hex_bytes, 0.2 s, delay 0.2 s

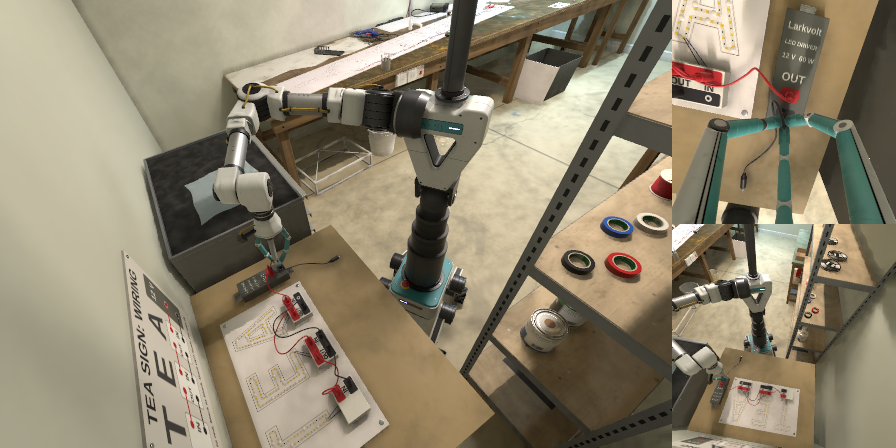R -267 762 586, -4 100 -4, -24 3 97, 2, tips 0 -7 198, 6 3 198, -7 4 198. Base. Camera 835, -8 72 69, 99 11 0

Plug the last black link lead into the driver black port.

800800800800800800CCA80082A7E47DB7E77D88277E87D6800800800
